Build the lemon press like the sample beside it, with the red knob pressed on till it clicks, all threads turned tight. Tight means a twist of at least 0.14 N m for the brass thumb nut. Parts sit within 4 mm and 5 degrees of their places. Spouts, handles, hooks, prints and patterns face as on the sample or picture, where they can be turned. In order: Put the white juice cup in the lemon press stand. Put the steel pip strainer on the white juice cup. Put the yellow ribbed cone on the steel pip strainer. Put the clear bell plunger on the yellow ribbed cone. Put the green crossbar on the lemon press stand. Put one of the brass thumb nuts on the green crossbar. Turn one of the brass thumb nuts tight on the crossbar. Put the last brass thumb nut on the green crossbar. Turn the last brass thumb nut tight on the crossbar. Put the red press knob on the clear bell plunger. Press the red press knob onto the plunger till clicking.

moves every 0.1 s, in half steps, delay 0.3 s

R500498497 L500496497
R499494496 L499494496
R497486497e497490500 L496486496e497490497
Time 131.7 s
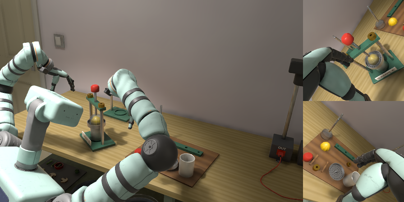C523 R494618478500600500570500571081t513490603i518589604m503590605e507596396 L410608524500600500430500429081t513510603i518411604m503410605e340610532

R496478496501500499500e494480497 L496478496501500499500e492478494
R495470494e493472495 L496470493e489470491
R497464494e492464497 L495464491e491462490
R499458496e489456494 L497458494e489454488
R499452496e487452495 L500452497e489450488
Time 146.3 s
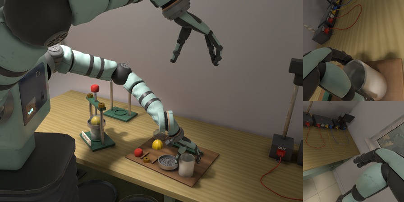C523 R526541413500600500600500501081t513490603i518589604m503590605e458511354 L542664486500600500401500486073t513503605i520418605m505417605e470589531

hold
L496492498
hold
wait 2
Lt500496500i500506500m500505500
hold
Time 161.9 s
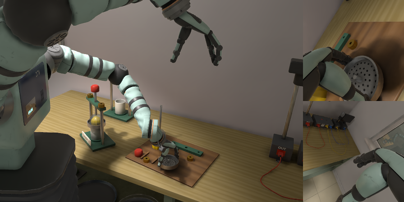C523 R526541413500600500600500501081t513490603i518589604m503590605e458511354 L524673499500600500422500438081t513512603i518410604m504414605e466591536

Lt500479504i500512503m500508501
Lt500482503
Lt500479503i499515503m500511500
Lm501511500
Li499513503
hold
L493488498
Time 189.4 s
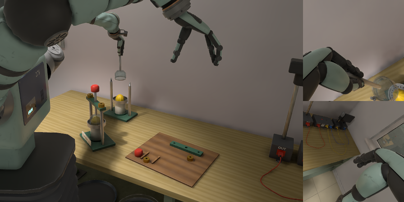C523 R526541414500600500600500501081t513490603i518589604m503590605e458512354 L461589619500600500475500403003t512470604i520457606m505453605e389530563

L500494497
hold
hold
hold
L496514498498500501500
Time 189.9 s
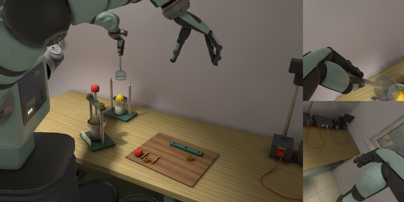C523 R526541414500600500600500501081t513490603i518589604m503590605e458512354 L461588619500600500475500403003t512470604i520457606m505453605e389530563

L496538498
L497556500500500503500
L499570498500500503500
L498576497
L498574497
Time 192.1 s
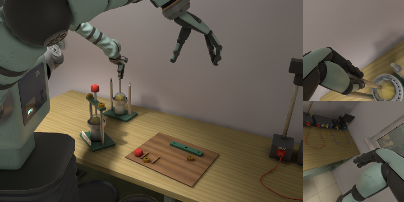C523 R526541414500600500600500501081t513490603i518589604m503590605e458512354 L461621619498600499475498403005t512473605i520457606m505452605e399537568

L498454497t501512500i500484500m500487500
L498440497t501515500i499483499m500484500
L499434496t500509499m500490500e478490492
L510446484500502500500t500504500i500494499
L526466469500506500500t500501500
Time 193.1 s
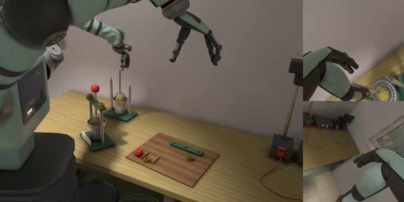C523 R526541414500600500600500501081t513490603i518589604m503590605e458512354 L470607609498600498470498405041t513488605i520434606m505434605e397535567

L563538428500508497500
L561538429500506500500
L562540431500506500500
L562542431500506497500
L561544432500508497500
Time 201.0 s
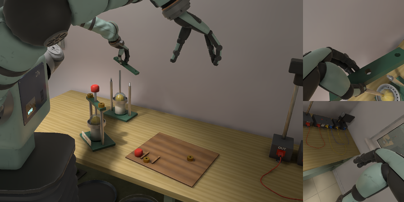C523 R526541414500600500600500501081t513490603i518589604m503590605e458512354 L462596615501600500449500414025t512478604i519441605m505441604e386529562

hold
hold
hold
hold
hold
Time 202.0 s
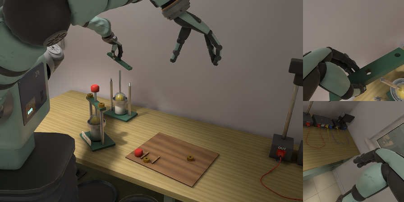C523 R526541414500600500600500501081t513490603i518589604m503590605e458512354 L455595621500600500450500413025t512478604i519441605m505441604e385529561

L496514495
L496534495
L498548497499498498500
L496552498
L498542497
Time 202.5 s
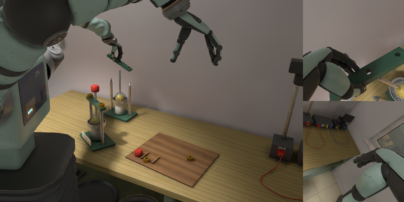C523 R526541414500600500600500501081t513490603i518589604m503590605e458512354 L455599621500600500450500413025t512478604i519441605m505441604e386529562

L498526497
L496510495
hold
hold
hold
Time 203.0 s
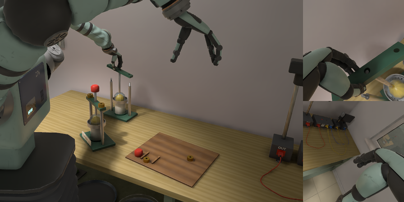C523 R526541414500600500600500501081t513490603i518589604m503590605e458512354 L455610621501600500451500413025t512478604i519441605m505441604e389531564

hold
hold
L499496498
hold
L499496498
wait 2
L499508498
L499522498
L499530498
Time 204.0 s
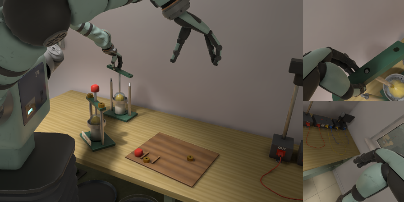C523 R526541414500600500600500501081t513490603i518589604m503590605e458512354 L455610621501600500451500413025t512478604i519441605m505441604e389531564

L498532497
L498528497501502502500
L499524496
L498512497
Lt502484496i500509498m500509497
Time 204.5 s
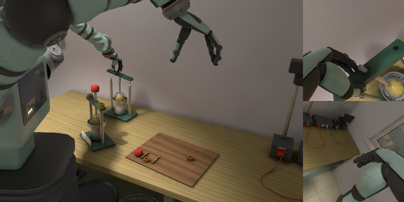C523 R526541414500600500600500501081t513490603i518589604m503590605e458512354 L455618621501600500451500413025t512478604i519441605m505441604e392534566

hold
hold
hold
L499498498499498493500
L497500500497498487500
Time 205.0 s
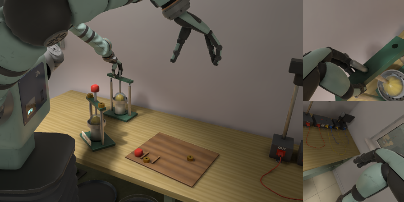C523 R526541414500600500600500501081t513490603i518589604m503590605e458512354 L455621621500600500450500413025t513479604i520442605m505442604e393534566

L496502498497498490500
L496506498498498494500
L498510497
L498512497
L498512497
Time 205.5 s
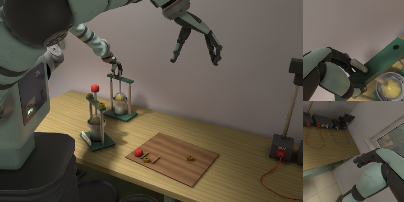C523 R526541414500600500600500501081t513490603i518589604m503590605e458512354 L456621621506600498451502413025t513479604i520442605m505442604e393534566

L498512497
L498512497
L498510497
L498504497
hold
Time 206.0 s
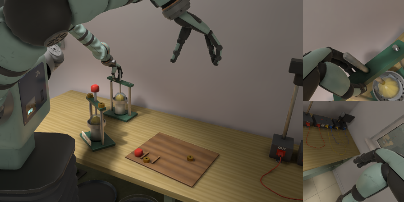C523 R526541414500600500600500501081t513490603i518589604m503590605e458512354 L456626621508600498451502413025t513479604i520442605m505442604e395537568

hold
Lt501487497i499506499m500506498
L499494498t500495499i500502499m500502499
Lt500501500i500499500m500499500
L498494497t500501500i500499500m500499500
L498492497t500502500i500498500m500498500
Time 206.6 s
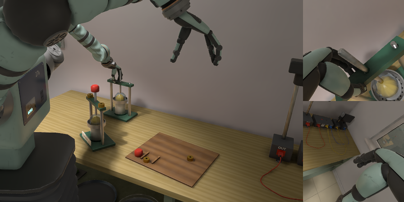C523 R526541414500600500600500501081t513490603i518589604m503590605e458512354 L456628621508600498451502413025t513479604i520442605m505442605e396537568

L498488497t500502500i500498500m500498500
L498472497t500506500i500494500m500494500
L498454497t500507500e478488492
L498440497t500505500i500495500m500496500
L498430497m500498500
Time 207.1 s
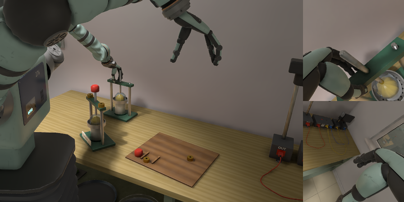C523 R526541414500600500600500501081t513490603i518589604m503590605e458512354 L456626621507600498452502413031t512482604i520439605m505439605e394536567

L498426497
L501428494500502500500
L515438478500506500500
L532454457500510500500
L549478439501510502500
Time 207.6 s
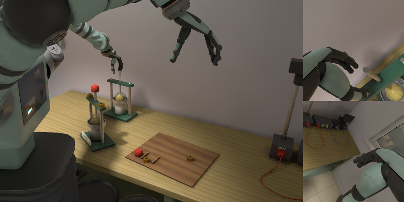C523 R526541414500600500600500501081t513490603i518589604m503590605e458511354 L456609621508600498451502413042t512488604i520433605m505433605e387531563

L560498425501510502500
L564512419501512502500
L564520419500512500500
L562528421500510500500
L561530422500508500500
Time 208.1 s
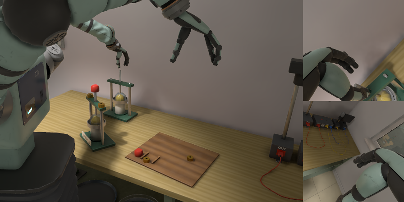C523 R526541414500600500600500501081t513490603i518589604m503590605e458511354 L468603607506600498444502417042t512488604i520433605m505433605e389530563

L559532423500508500500
L559534423500510500500
L560536425500510500500
L560536425501508502500
L557538424501508502500
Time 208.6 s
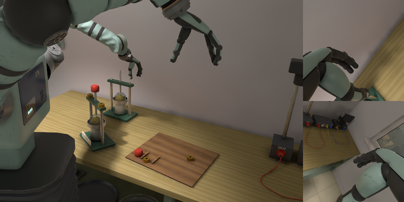C523 R526541414500600500600500501081t513490603i518589604m503590605e458511354 L484611588505600498437502422042t512488604i520433605m505433605e399536568

L559538423502510499500
L559540426502510499500e571552500
L557540427500508500500e579552491
L556540426500508500500
L556542426500508500500
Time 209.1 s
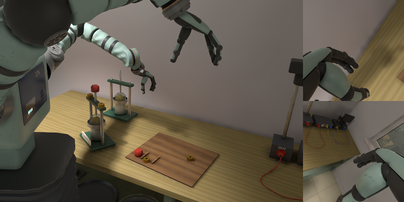C523 R526541414500600500600500501081t513490603i518589604m503590605e458511354 L501622567504600499431502428042t512488604i520433605m505433605e417550572

L557546427500508500500
L557544427500508500500
L556544428500508500500
L556546428502508499500
L556548428502510499500e563550448
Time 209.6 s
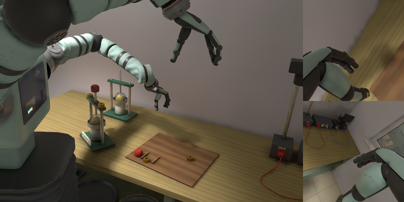C523 R526541414500600500600500501081t513490603i518589604m503590605e458511354 L518635547503600499425501433042t512488604i520433605m505433605e437565567

L554548430500510500500e561546442
L554548430500508500500e559544436
L554552432503508500500
L552554434502510499500
L547552440500510500500
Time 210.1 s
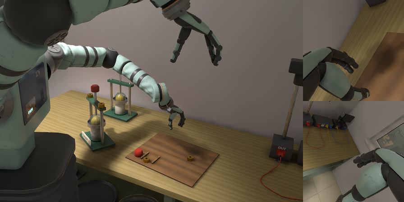C523 R526541414500600500600500501081t513490603i518589604m503590605e458511354 L535650526501600499420500440042t512488604i520433605m505433605e459582550

L534548456500510500500
L522536473502510499500
L509518488
L500504497
hold
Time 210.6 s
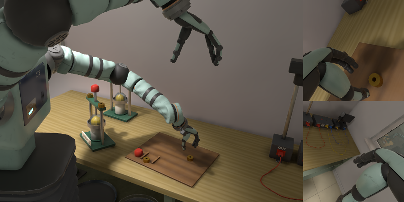C523 R526541413500600500600500501081t513490603i518589604m503590605e458511354 L548665510500600500415500448042t512488604i520433605m505433605e468592532

hold
hold
hold
L498514501498500501500t500498500
L497532502t501494499i499502500m500502500
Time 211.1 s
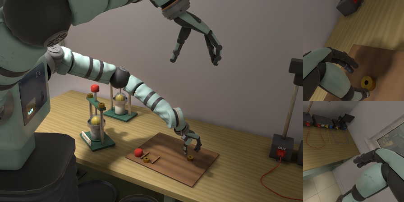C523 R526541413500600500600500501081t513490603i518589604m503590605e458511354 L549667510500600501414501449042t512488604i520433605m505433605e468593531

L497534500t500497500
L497528500t500498500i500501500m500501500
L497516500t500495500i500503500m500502500
Lt500500501i500500501m500500501
Lt500496500i500502500m500502500
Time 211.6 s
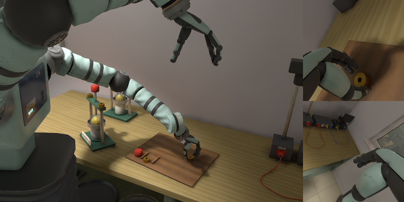C523 R526541413500600500600500501081t513490603i518589604m503590605e458511354 L549674510500600500414499449037t513485604i520435605m505435605e468597528

Lt500503500i500501500m500501500
Li500501500
Lt500503500
Lt500495500i500505500m500505500
Lt500495500
Lt500495500i500505500
Lt500496500i500505500m500505500
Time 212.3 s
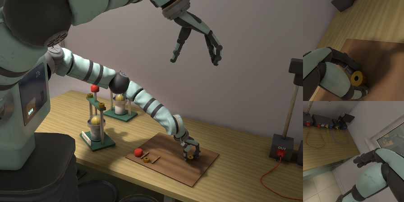C523 R526541413500600500600500501081t513490603i518589604m503590605e458511354 L549675510500600500414500449034t513484604i520438605m505438605e468598527

Lt500496500i500505500
Lt500496500i500505500m500505500
Lt500497499i500501499m500500499
Lt500493498i500502499m500502499
Lt501488497i499504499m500503499
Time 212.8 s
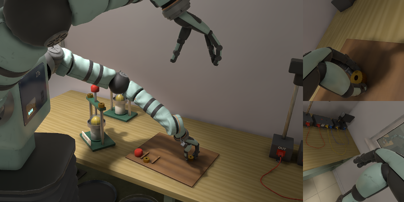C523 R526541413500600500600500501081t513490603i518589604m503590605e458511354 L549675510500600500414500449022t513479605i520444606m505444605e468598527

Lm500504499
Li499506498m500506498
hold
hold
L497470500i499506499
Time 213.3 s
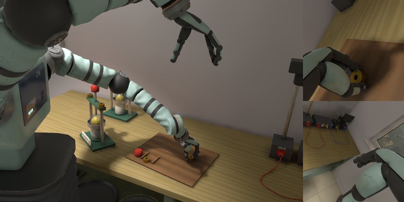C523 R526541413500600500600500501081t513490603i518589604m503590605e458511354 L549675510500600500414500449021t513477604i520444605m505443605e468598527

L497442500e503466523
L497418500e503454530
L497402500e503450533
L497398500e502450532
L499394498e503448526
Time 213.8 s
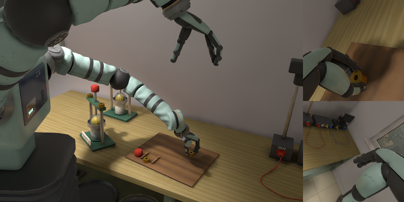C523 R526541413500600500600500501081t513490603i518589604m503590605e458511354 L549665510500600500414500449021t513477604i520444605m505444605e468591532

L499394498e502446522
L499394498
L499396498
L497396500
L497396500
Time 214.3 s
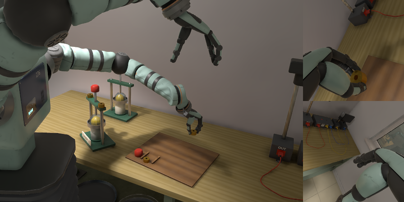C523 R526541413500600500600500501081t513490603i518589604m503590605e458512354 L549637510500600500414500449021t513477604i520444605m505444605e468577540

L497402500500498500500
L498420497
L498444497
L499468498
hold
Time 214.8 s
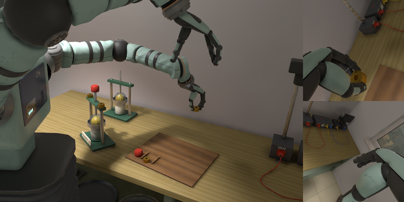C523 R526541413500600500600500501081t513490603i518589604m503590605e458511354 L549612510500600500414500448021t513477604i520444605m505444605e468565543

L497496500
hold
hold
hold
hold
L496498498
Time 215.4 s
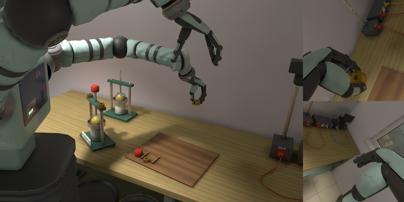C523 R526541413500600500600500501081t513490603i518589604m503590605e458511354 L549608510500600500414500448021t513477604i520444605m505444605e468563543

hold
L497496500
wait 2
B496502503
B486506512
B472512524
B459517533
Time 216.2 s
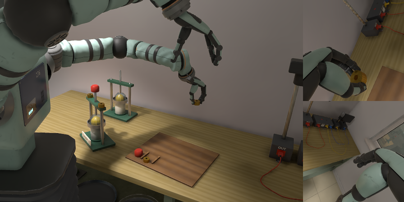C523 R526541414500600500600500501081t513490603i518589604m503590605e458511355 L549608510500600500414500448021t513477604i520444605m505444605e467563543

B453520538
B453520538
B459518534
B470513525
B485506513
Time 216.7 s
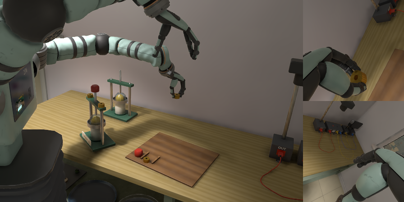C523 R508541435501600500599500512081t513490603i518589604m503590605e445511370 L520608534500600500421500439021t513477604i520444605m505444605e431563559

hold
hold
hold
hold
hold
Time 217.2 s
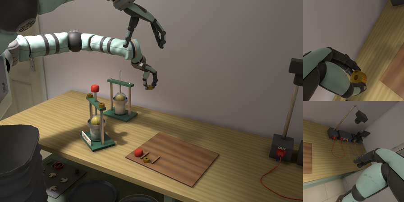C523 R496541446501600500598499518081t513490603i518589604m503590605e441512376 L502608546501600500425500434021t513477604i520444605m505444605e419563563

hold
hold
hold
hold
L502476499500496500500
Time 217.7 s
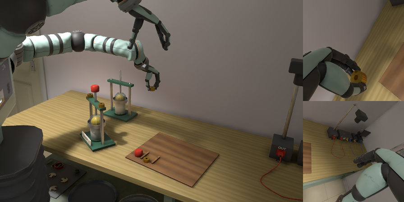C523 R497540447501600500598499518081t513490603i518589604m503590605e441511376 L503608546500600500424500434021t513477604i520444605m505444605e418563564

R496496497 L488452511500490500500
L467446536500480500500
L450450559500472500500
L444464573500470500500
L444476578500470500500
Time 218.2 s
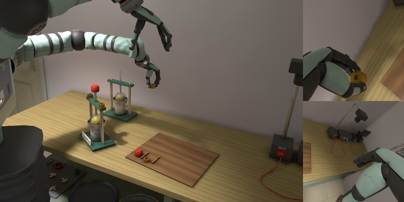C523 R499541446500600500598500518081t513490603i518589604m503590605e441511376 L503602548500600500428500430021t513477604i520444605m505444605e416559565

L445486580501472502500
L443490580501474502500
L442494579501474502500
L441496580501472502500
L440500578500474500500
